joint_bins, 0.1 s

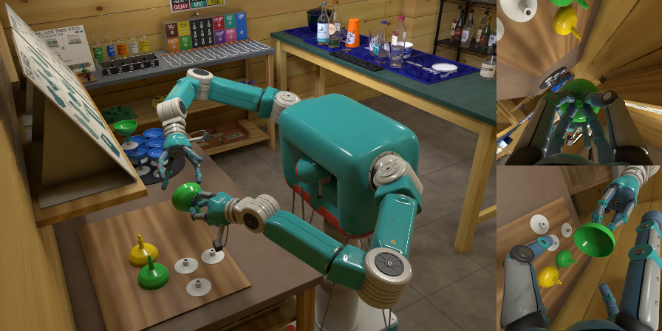R joints 99 62 -75 100 124 -43 32, 519 -59 231, 21 77 -61, 89 12 45, 100, tips 0 -57 123, 96 0 108, 0 57 123, -94 0 110. L joints 67 60 -47 114 -93 30 91, 523 67 210, 41 -86 -30, 90 44 -1, 11, tips 0 13 122, 12 0 123, 0 -11 123, -11 0 122. Torso joints 320. Base. Camera 802 993 871, -37 -79 -49, -89 45 -5

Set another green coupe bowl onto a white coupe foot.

126 126 130 128 128 133 128 202 128 128 128 128 128 128 128 128 128 128 128 128 128 128 128 128 128 128 128 0 128 128 128 128 128 128 128 128 128 128 128 128 128 128 128 128
